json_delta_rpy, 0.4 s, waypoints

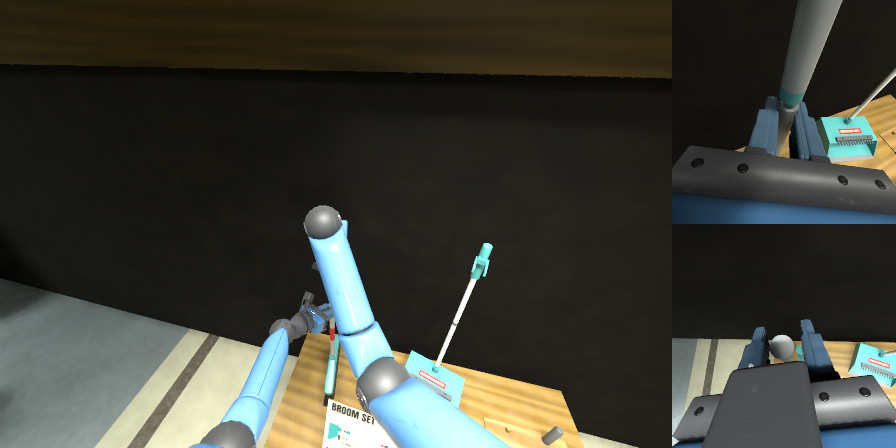R 725 15 772, 75 -5 -66, -8 -100 0, 37. L 715 13 444, 66 -65 -37, -70 -71 0, 18. Base. Head 0 34. Camera 119 0 1221, 82 0 -57, 0 -100 0

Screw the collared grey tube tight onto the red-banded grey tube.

{"right": {"position": {"x": -6.0, "y": 0.1, "z": -8.2}, "rotation": {"roll": 2.4, "pitch": 29.2, "yaw": 0.6}}, "left": {"rotation": {"roll": 0.1, "pitch": -0.1, "yaw": 0.0}, "grip": 0.00}, "base": {"forward": 0.0, "left": 0.1, "turn_left": 0.0}, "head": {"pan": 0.1, "tilt": 0.1}}
